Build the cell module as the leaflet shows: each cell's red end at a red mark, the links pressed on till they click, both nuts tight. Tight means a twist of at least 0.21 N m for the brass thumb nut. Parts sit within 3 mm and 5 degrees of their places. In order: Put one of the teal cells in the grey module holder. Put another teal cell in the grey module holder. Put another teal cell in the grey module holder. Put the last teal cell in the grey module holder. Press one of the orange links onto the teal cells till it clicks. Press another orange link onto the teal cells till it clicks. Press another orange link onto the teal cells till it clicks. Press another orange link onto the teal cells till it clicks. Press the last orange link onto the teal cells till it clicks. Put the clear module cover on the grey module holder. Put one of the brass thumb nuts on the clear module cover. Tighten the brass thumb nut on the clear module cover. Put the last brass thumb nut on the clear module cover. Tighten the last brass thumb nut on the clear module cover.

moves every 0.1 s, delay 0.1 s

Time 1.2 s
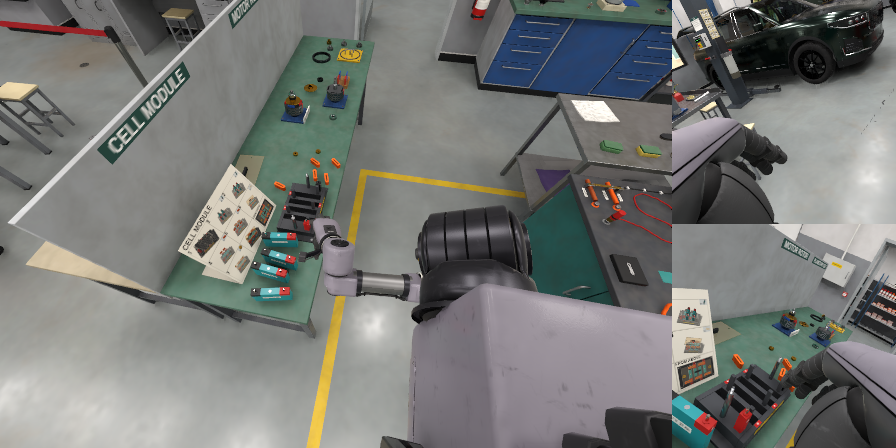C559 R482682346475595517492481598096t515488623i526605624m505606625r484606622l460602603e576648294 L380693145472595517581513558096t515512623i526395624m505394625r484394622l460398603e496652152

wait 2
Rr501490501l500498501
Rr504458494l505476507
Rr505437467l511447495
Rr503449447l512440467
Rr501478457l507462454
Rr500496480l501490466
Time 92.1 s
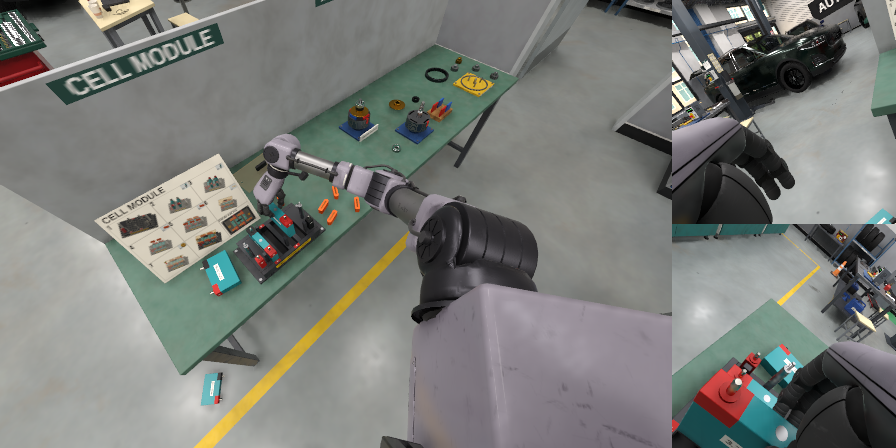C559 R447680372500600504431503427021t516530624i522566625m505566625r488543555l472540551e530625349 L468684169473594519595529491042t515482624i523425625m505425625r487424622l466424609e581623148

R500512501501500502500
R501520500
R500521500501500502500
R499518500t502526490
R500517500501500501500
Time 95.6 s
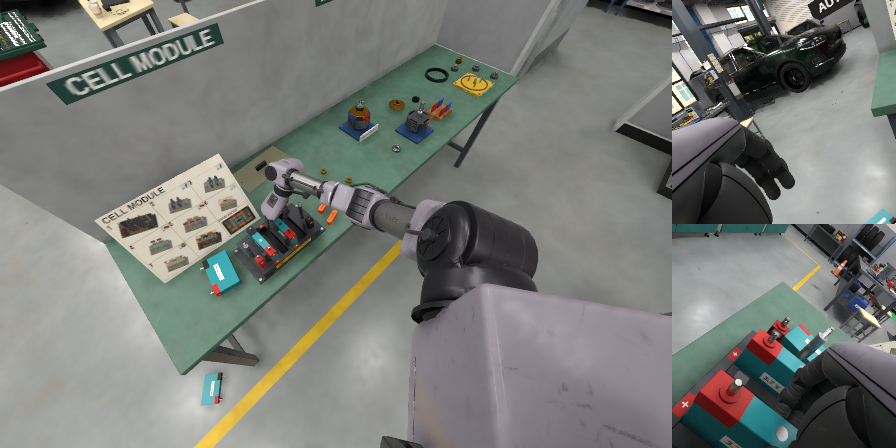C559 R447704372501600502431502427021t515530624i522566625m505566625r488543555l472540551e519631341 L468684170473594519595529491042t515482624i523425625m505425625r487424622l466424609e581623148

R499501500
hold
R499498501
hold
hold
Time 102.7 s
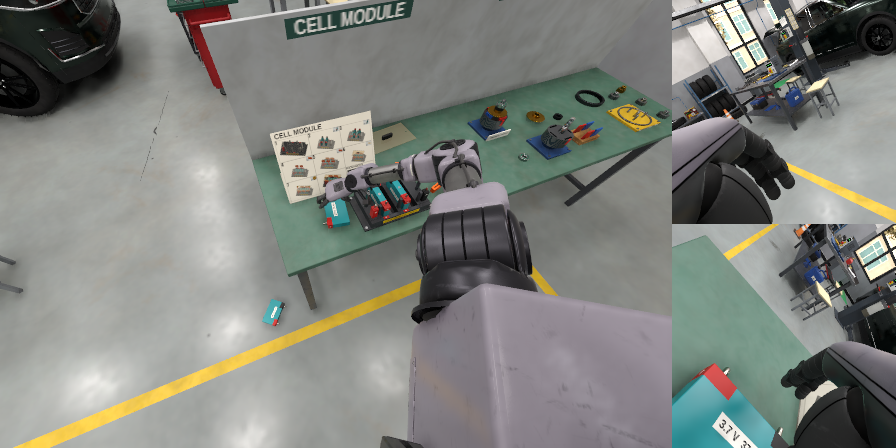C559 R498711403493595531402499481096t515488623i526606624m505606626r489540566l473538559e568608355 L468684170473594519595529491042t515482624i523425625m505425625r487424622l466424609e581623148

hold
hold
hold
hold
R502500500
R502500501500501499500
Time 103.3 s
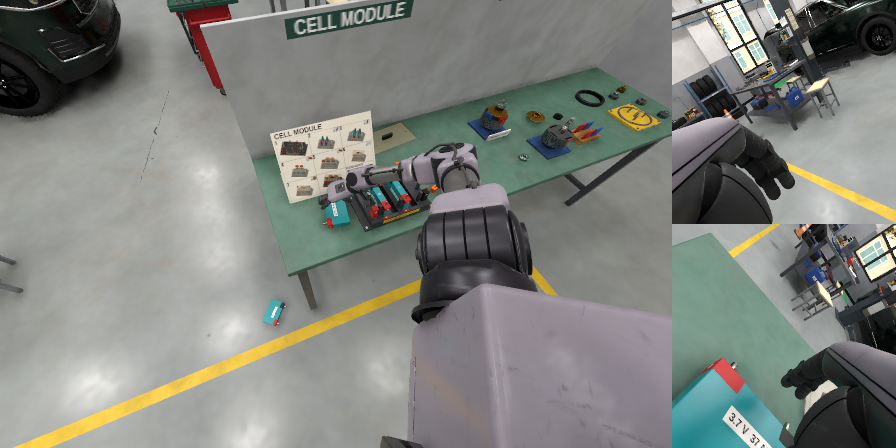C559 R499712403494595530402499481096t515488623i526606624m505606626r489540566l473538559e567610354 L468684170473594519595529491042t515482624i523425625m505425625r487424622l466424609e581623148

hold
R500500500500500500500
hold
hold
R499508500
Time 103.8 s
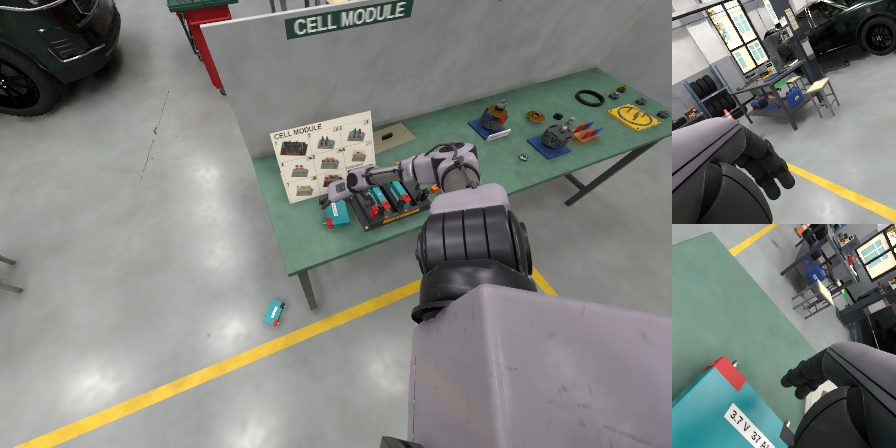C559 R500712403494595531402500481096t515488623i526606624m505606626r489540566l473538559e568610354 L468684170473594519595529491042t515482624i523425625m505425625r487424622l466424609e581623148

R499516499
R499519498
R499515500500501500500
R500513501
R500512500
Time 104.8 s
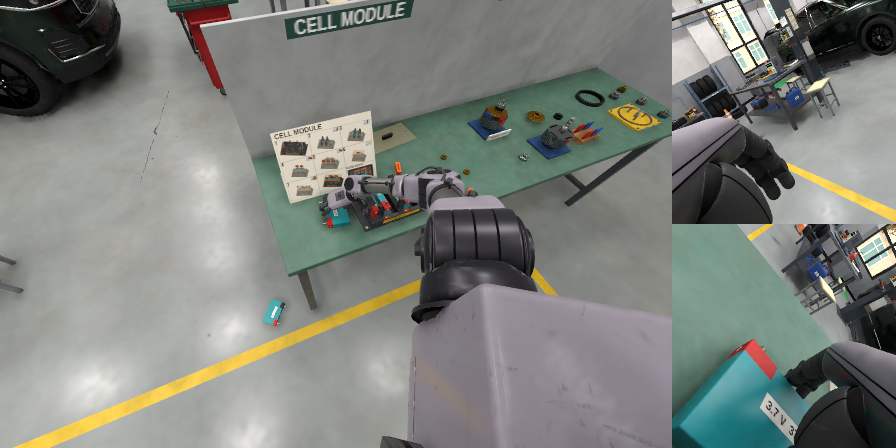C559 R499725403494595530402500482096t515488623i526606624m505606626r489540566l473538559e561623347 L468684170473594519595529491042t515482624i523425625m505425625r487424622l466424609e581623148

Rt500503501i500498501m500499500
Rt500507501i499495501m500495499
Rt500510501i500499500m500492499
Rt500506501i500501500m500490500
Rt500499500m500495500
Rt500507502i499493502m500496501
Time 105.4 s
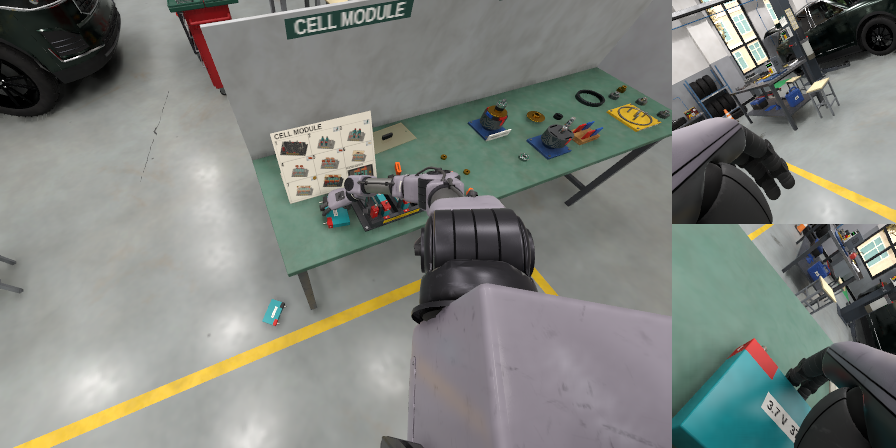C559 R499725403495595530402500482092t515495624i526605624m505600625r489540566l473538559e561623347 L468684170473594519595529491042t515482624i523425625m505425625r487424622l466424609e581623148

Rt501522502i499486503m500491501r500500498l500500498
Rt501534500i499482503m500485500r500500497
Rt502536499i499483502m500483499l500500497
Rm500482499r500500497
Rr500500497l500500498
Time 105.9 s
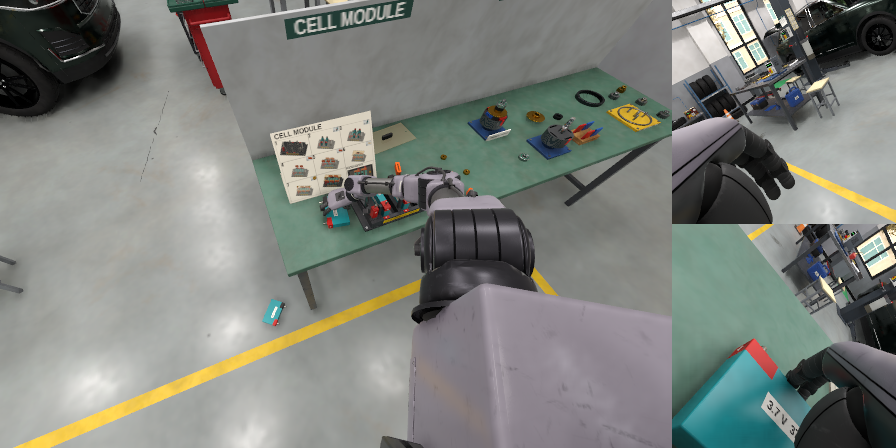C559 R499725403494595530402500482086t515498625i525600626m505599625r489540563l473538557e561623347 L468684170473594519595529491042t515482624i523425625m505425625r487424622l466424609e581623148

Rl500500498
Rr500501497l500500498
hold
Rr500501497l500501498
hold
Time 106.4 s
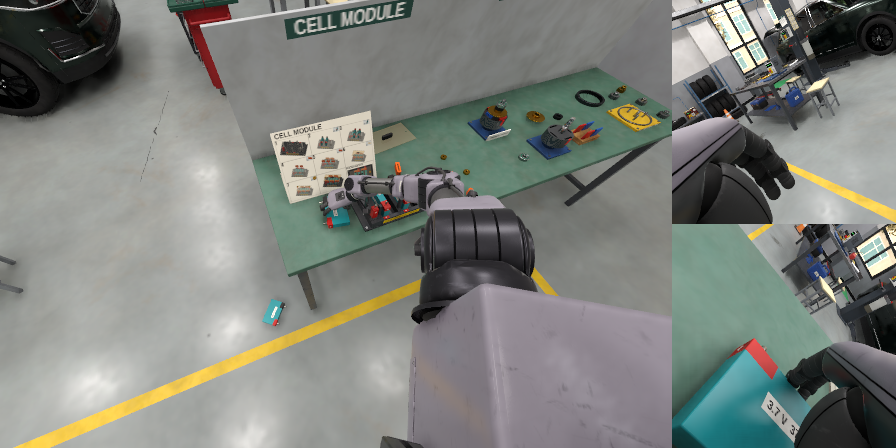C559 R499725403494595530402500482086t515498625i525599625m505598625r488541558l473538554e561623347 L468684170473594519595529491042t515482624i523425625m505425625r487424622l466424609e581623148

hold
R500498500i499486502r500501499l500501498
R500495500
R500491501
R499487502
R499483502
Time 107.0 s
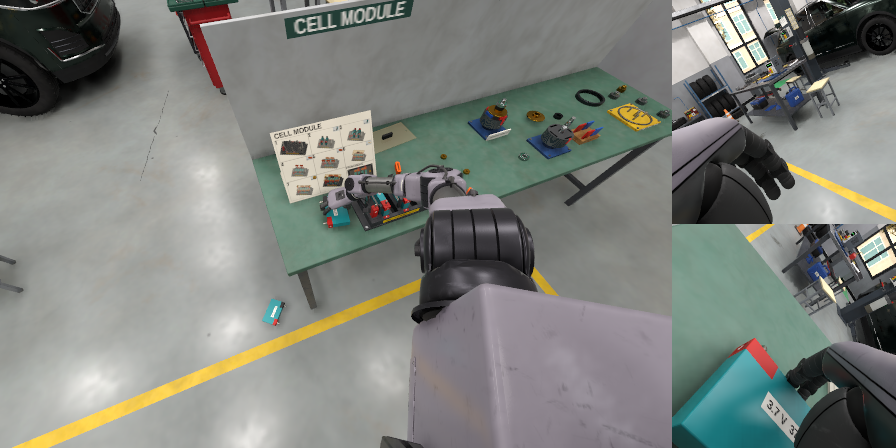C559 R499723403495595530402500482086t515498625i525599625m505598625r488542556l472539551e562622348 L468684169473594519595529491042t515482624i523425625m505425625r487424622l466424609e581623148

R499480501
R500485500
hold
hold
R499498501t500534499i500486503r500501499l500501500
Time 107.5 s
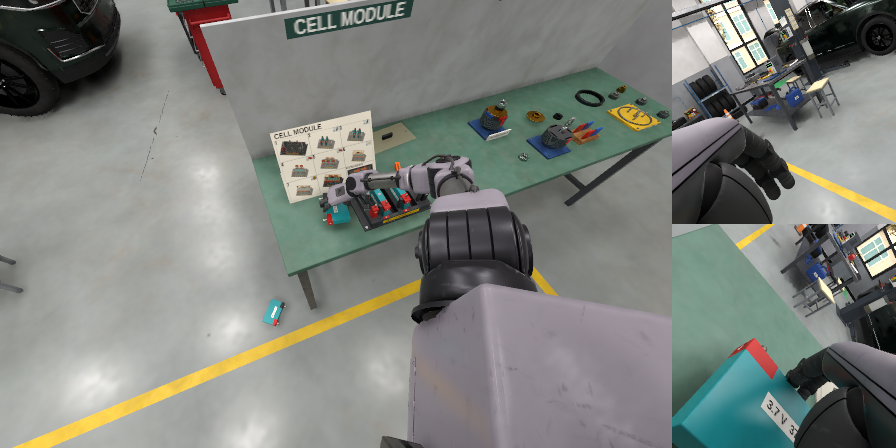C559 R499718402495595530402500482086t515498625i525599625m505598625r488542556l472539551e566616351 L468684169473594519595529491042t515482624i523425625m505425625r487424622l466424609e581623148

R500498501500499500500
R500497498500495500500
R501497494500491501500i500485502
R501497490500487500500
R502497487500484500500
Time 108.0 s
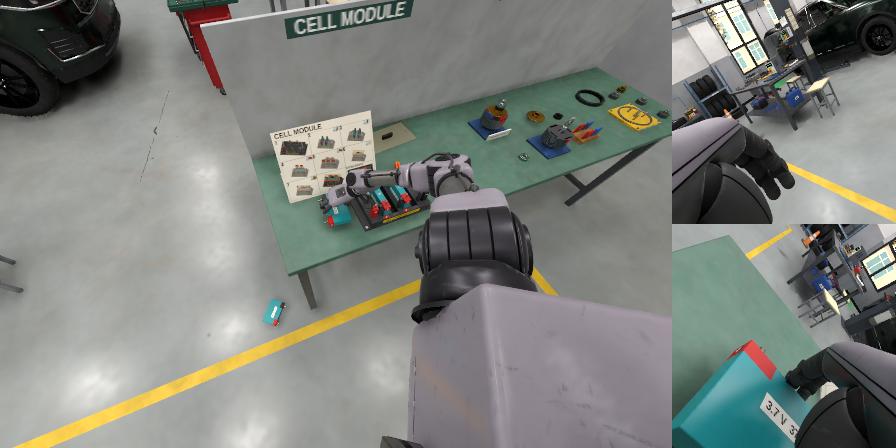C559 R499718401491595530404500474086t514498625i525599626m505598625r488543555l472540551e566615352 L468684170473594519595529491042t515482624i523425625m505425625r487424622l466424609e581623148

R501496485500482500500t502534499i500486502
R502496485500481501500i500486502
R502497485499481500500i500486502
R502497485499481500500i500486502
R501497485499481500500i500486502
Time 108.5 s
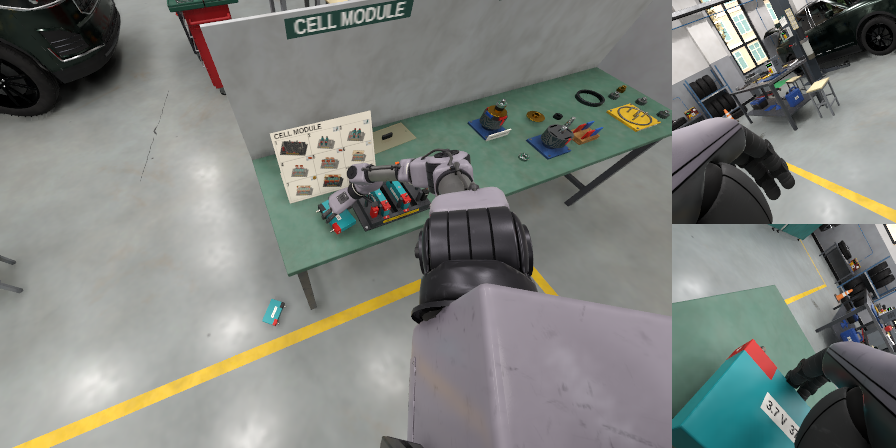C559 R500717392482595525418500443086t514498625i525599626m505599625r488543555l472540551e565614353 L468684169473594519595529491042t515482624i523425625m505425625r487424622l466424609e581623148

R502497486500482500500i500486502
R502497486500482500500i500486502
R501497485500481500500i500486502
R501497485499481500500i500486502
R501497485499481500500i500486502
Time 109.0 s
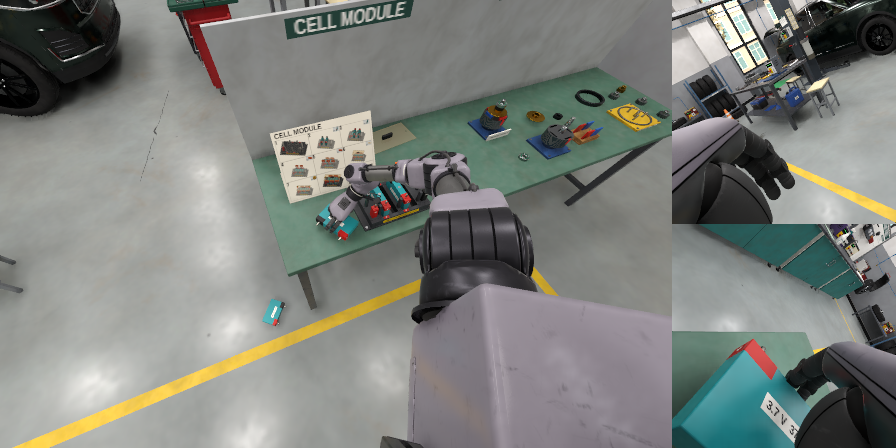C559 R501717384474595518442499419086t514498625i525599625m505599625r488543555l472540551e563615353 L468684170473594519595529491042t515482624i523425625m505425625r487424622l466424609e581623148

R502496486500482500500i500486502
R501496485500481500500i500486502
R502497486500482500500i500486502m499482499
R501497486499482500500i500486502m499482499
R501497485499481500500i500486502m499482499
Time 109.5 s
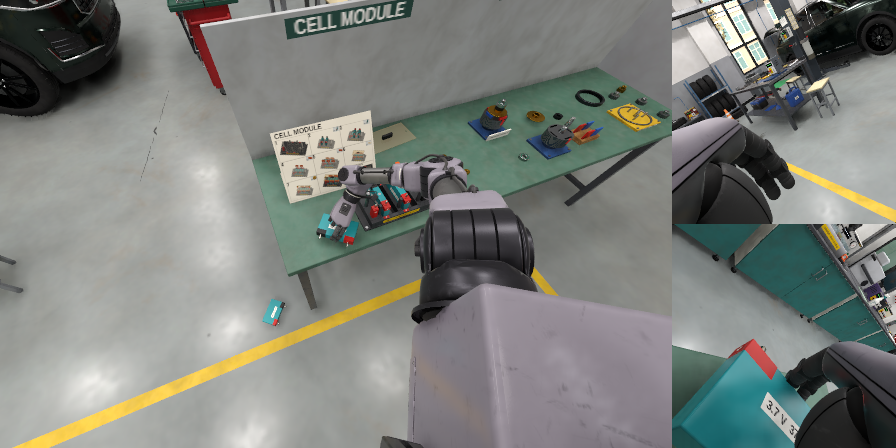C559 R501716375470595508473499404086t515498625i525599625m505599625r488543555l472540551e562617352 L468684170473594519595529491042t515482624i523425625m505425625r487424622l466424609e581623148

R500497486500481500500i500486502m499482499
R500497486500482500500i500486502m499482499
R501497485500482500500i500486502m499482499
R501497486500482500500i500486502m499482499
R501498486500481500500i500486502m499482499
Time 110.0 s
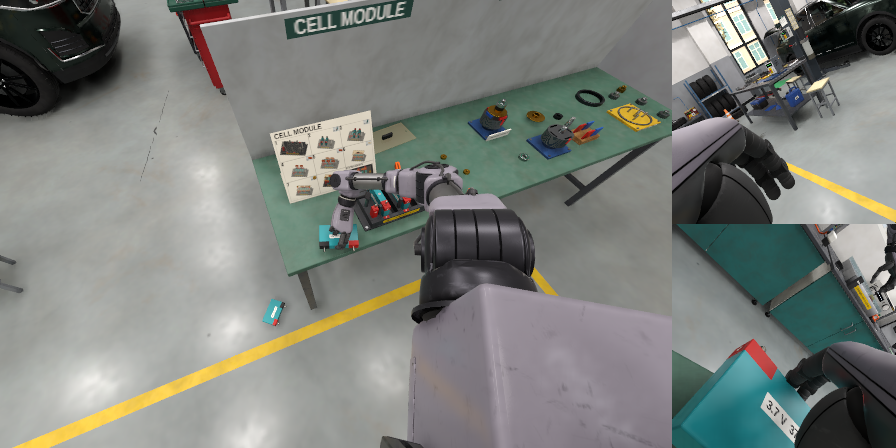C559 R502716367469595497507499400086t515498625i525599625m505599625r488543555l472540551e560621350 L468684170473594519595529491042t515482624i523425625m505425625r487424622l466424609e581623148

R500500486499482500500i500486502m499482499
R500503487499484499500i500487502m499482499
R500506490500487499500i500487502m499482499
R500508493500491500500i500487502m499482499
R500505497i500486502m499482499
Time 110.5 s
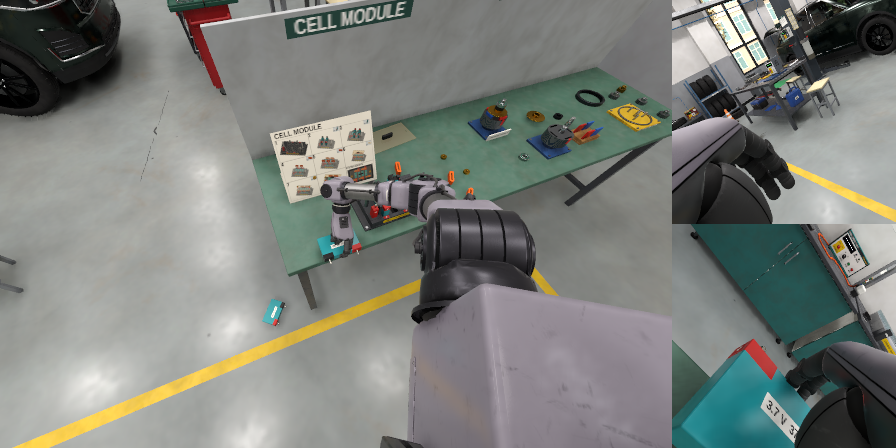C559 R502718360471595488535498406086t515498625i525599625m505599625r488543555l472540551e556628345 L468684169473594519595529491042t515482624i523425625m505425625r487424622l466424609e581623148

R500501500500499500500i500486502m499482499
Ri500487502m499482499
Ri500487502m499482499
Ri500487502m499482499
Ri500487502m499482499
Ri500487502m499482499
Ri500487502m499482499
Rt502534499i500487502m499482499
Ri500487502m499482499
Ri501487502m499482499
Ri501487502m499482499
R500500502i501487502m499482499
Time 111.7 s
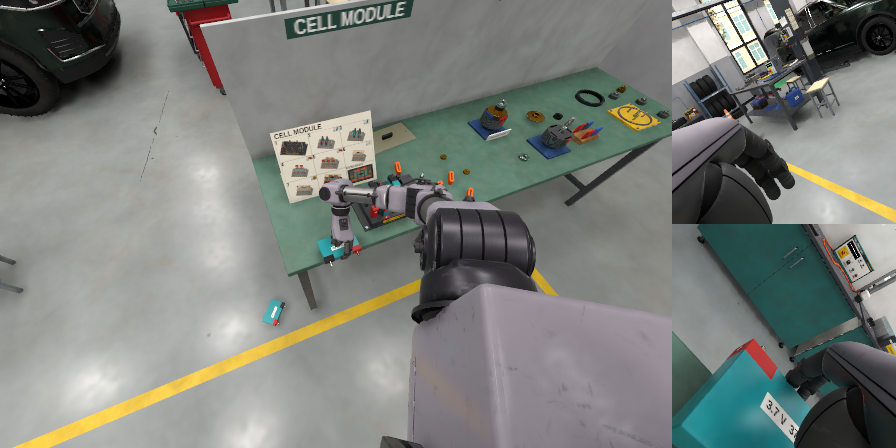C559 R502720359471595487537498407086t515498625i525599625m505599625r488543555l472540551e554630344 L468684170473594519595529491042t515482624i523425625m505425625r487424622l466424609e581623148

R500505501500500499500i501487502m499482499
R500508500i501487502m499482499
R500507499i501487502m499482499
R500505501i501487502m499482499
R500504501i501487502m499482499
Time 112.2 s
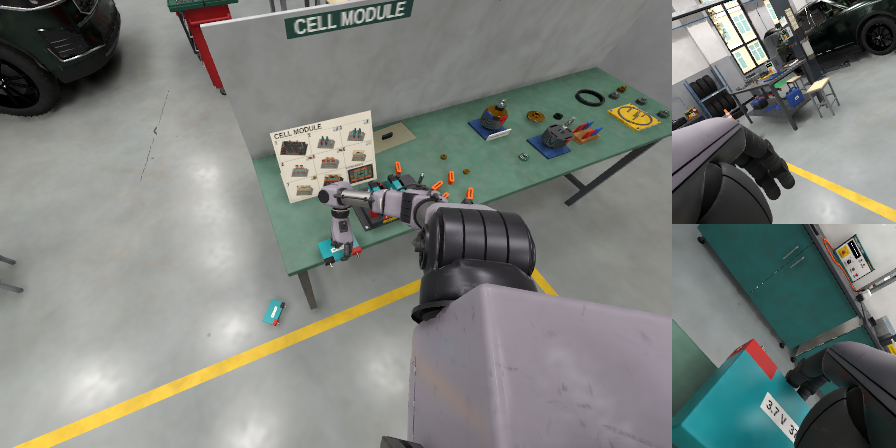C559 R502723359472595487537498407086t515498625i525599625m505599625r488543555l472540551e552632342 L468684170473594519595529491042t515482624i523425625m505425625r487424622l466424609e581623148

R500505501t500517501i500493501m499491500
Rt501500500i500499500m500499500
Rt501499500i500500501m500501500
Ri500500501
Rt500500501i500500501
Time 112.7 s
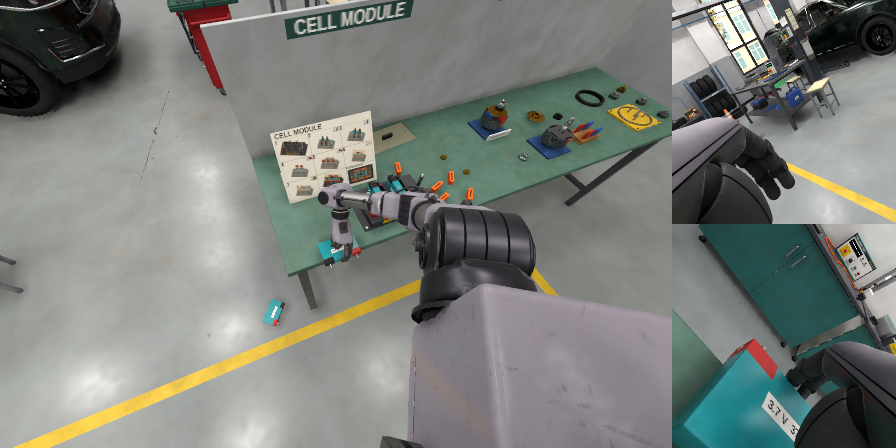C559 R502725359472595487537498407091t515496624i526603625m505600625r488543555l472540551e550634341 L468684170473594519595529491042t515482624i523425625m505425625r487424622l466424609e581623148

Rt500500501i500499500m500501500
Rt500496499i500501499m500505500r500500501
R500501500t501493498i500502499m500507500r500498505l500499504
Rt501492498i500502500m500505500r500499505l501497505
Rt500496499m500501500r500499505l501498506
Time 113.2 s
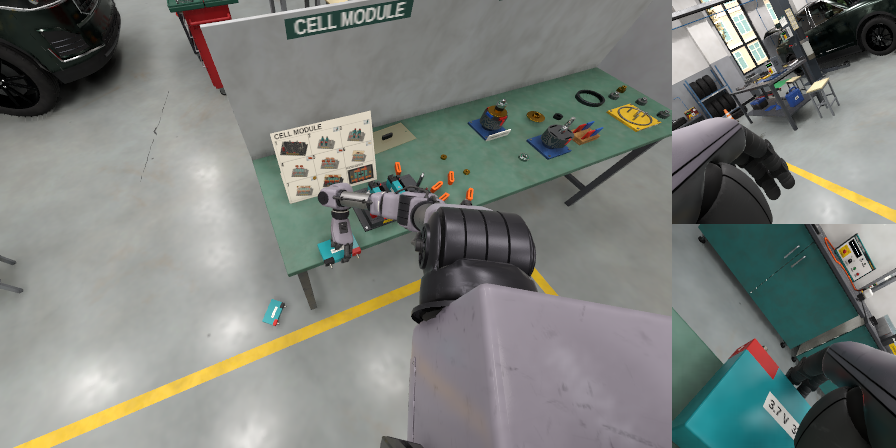C559 R502725359472595487537498407096t515490624i526605624m505606625r488542558l472539553e550634340 L468684170473594519595529491042t515482624i523425625m505425625r487424622l466424609e581623148

Rr500499505l500499504
Rr500499505l500500503
R500499500r500499504l500500502
R500497500
R500491501
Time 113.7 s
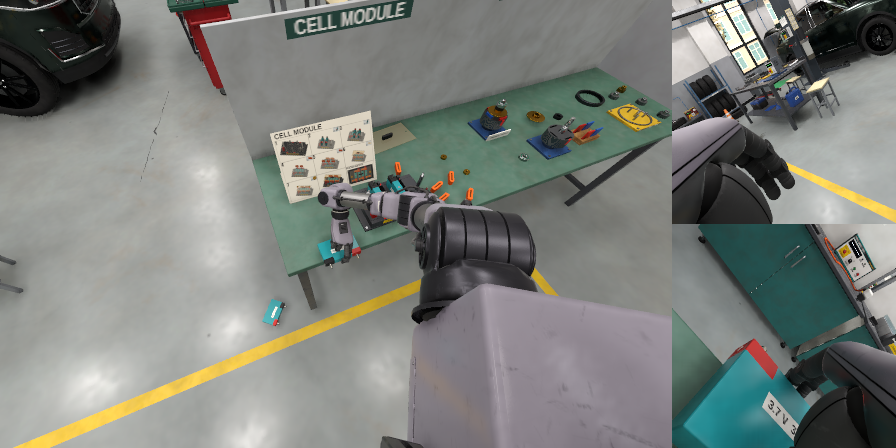C559 R502725359472595487537498407096t515488623i526606624m505606625r489540566l473538559e550634340 L468684170473594519595529491042t515482624i523425625m505425625r487424622l466424609e581623148

R500481501
R501477499503500500500
R503480495508501501500
R505487489512502503500t500503501i499494501m500496500
R505492486515503504500t500505501m500495500
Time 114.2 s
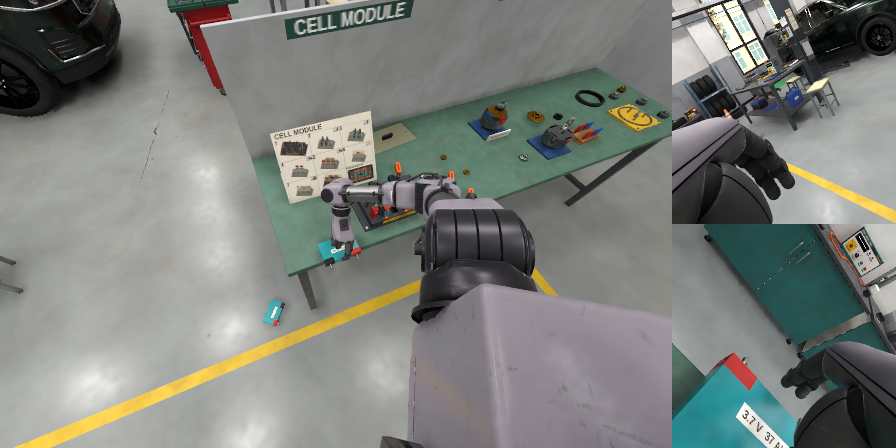C559 R503716358472596495536506407096t515488623i526605624m505606625r489540566l473538559e559626345 L468684170473594519595529491042t515482624i523425625m505425625r487424622l466424609e581623148

R505497485517503504500t500508501i499493501m500492500
R505499485518503505500t500507501i499495500m500495500
R505500485517502505500t500507500i499493500m500494500
R504500487516502505500t500505500i500496500m500495500
R503500488516502504500t500507500i500495500m500493500
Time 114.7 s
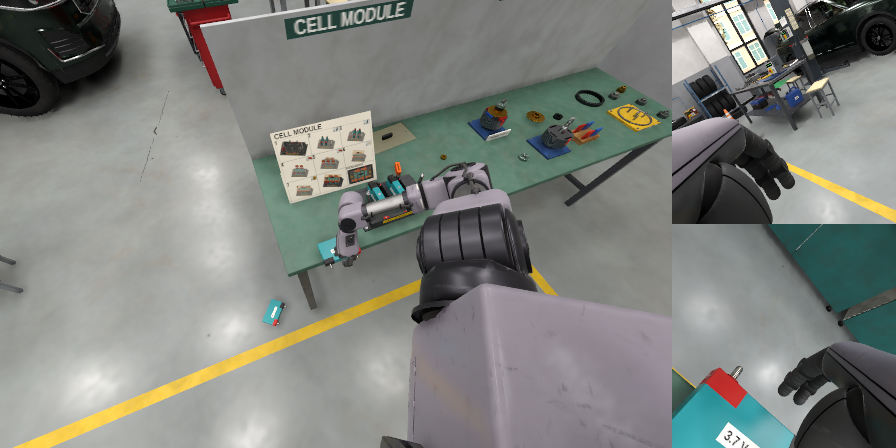C559 R505714352465590526530537412082t515499625i525594626m505597625r489540566l473538559e576617346 L468684170473594519595529491042t515482624i523425625m505425625r487424622l466424609e581623148

R504501489515503504500i500495500m500491500
R504503490515503504500t500507500i499493500m500490500
R503504490516502504500t500508500i499491500m500489500
R503504490517502504500t500510500i499490500m500489500
R504505490518503504500t500510500i500496500m500495500
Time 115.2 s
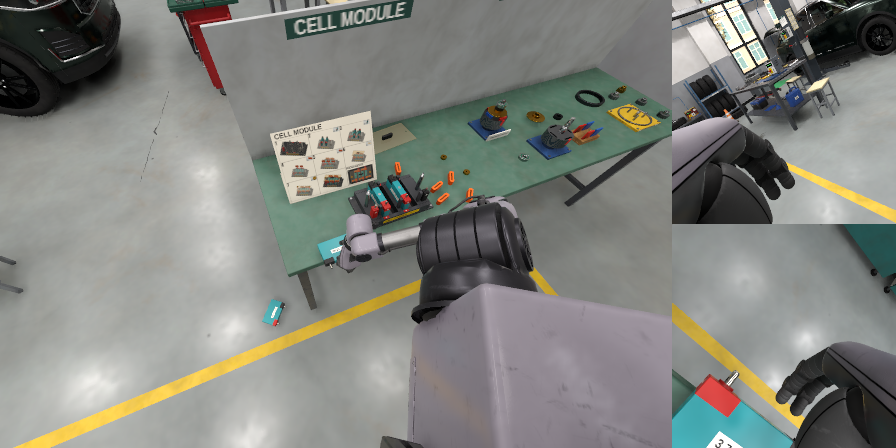C559 R506715347461576551523562425059t515509625i524583626m505582625r489540566l473538559e587626329 L468684170473594519595529491042t515482624i523425625m505425625r487424622l466424609e581623148

R504507491518503504500t500503500i500496500m500496500
R503508491518503504500t500503500i500496500
R503508492518503504500i500498500
R503509492518503504500t500512498i500494499m500494498r500500498l500500499
R502510493517502503500t500502500i500499500m500499500r500499500l500500501
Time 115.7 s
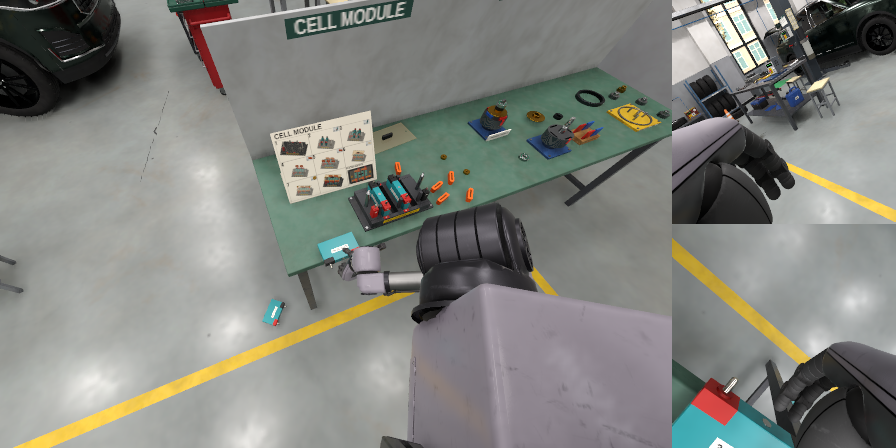C559 R508717344459553574514584447046t515516625i523577626m505576625r489540566l473538559e590638299 L468684170473594519595529491042t515482624i523425625m505425625r487424622l466424609e581623148

R502511493517502503500m500501500r500500501l500500501
R501511494516502503500m500503501r500500501
R502511495514502503500
R501511496514502503500
R501510496514502503500
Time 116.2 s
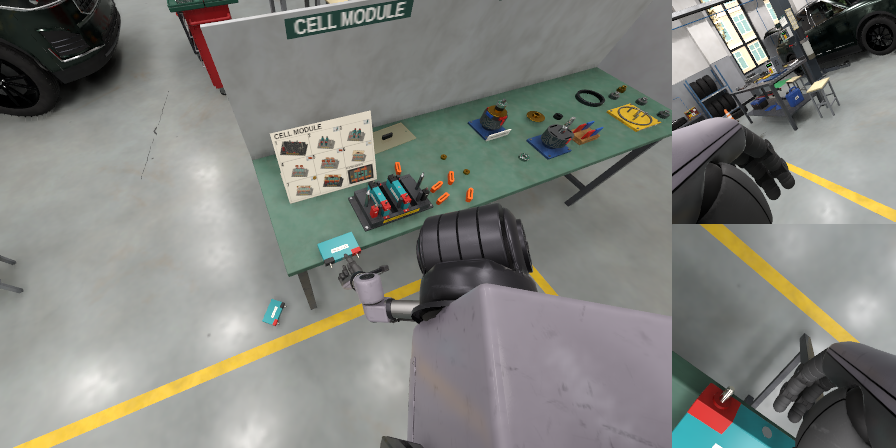C559 R509722341461528588507596472043t515518625i523576626m505576625r489540566l473538560e586643281 L468684170473594519595529491042t515482624i523425625m505425625r487424622l466424609e581623148

R501510496513501503500
R501510497513501503500
R501509498512502503500
R500508498510501503500
R500505498507500502500
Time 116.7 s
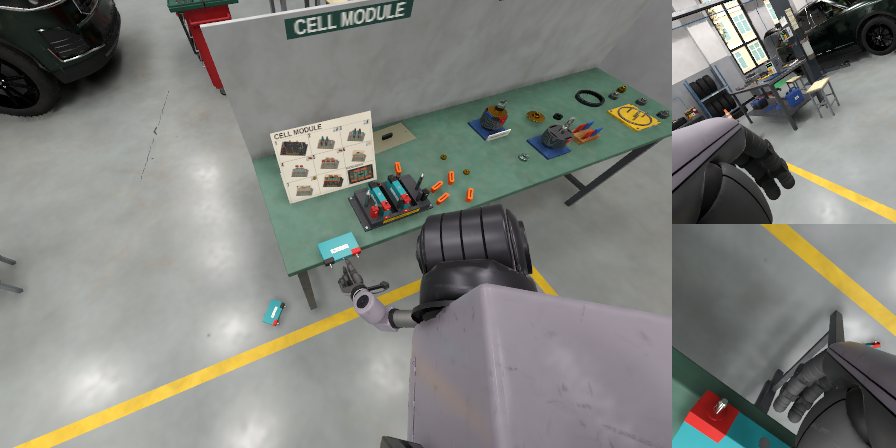C559 R509726340463505593501600496043t515518625i523576626m505576625r489540566l473538560e581646279 L468684170473594519595529491042t515482624i523425625m505425625r487424622l466424609e581623148

hold
hold
hold
R498500507
R495500513500499500500
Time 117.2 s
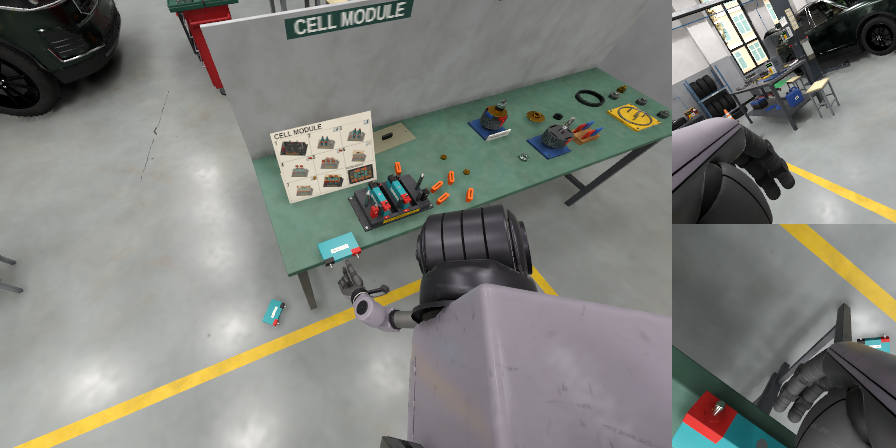C559 R510727339463500593500600500043t515518625i523576626m505576625r489540566l473538560e579647279 L468684170473594519595529491042t515482624i523425625m505425625r487424622l466424609e581623148

R494499514
R495499511
R496500509
R496500510
R496500510
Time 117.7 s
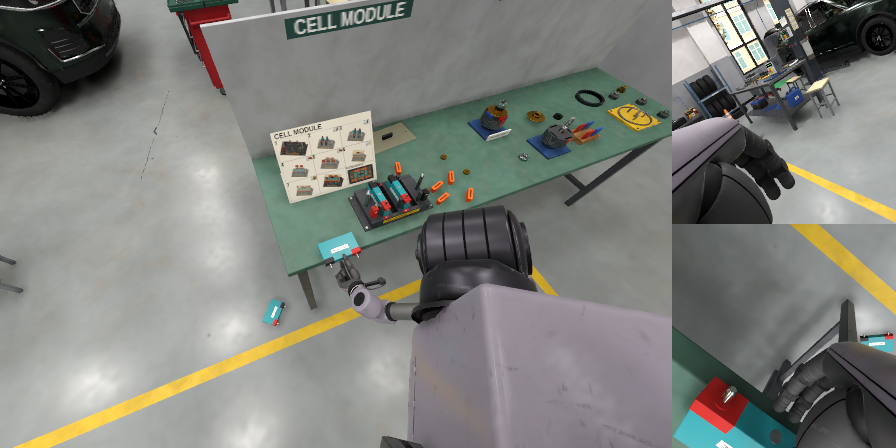C559 R507726346462500593500600500043t515518625i523576626m505576625r489540566l473538560e577648283 L468684170473594519595529491042t515482624i523425625m505425625r487424622l466424609e581623148

R496500508
R498500505
hold
hold
Rt500503500i500498500m500498500
Rt500506500i499494500m500495500
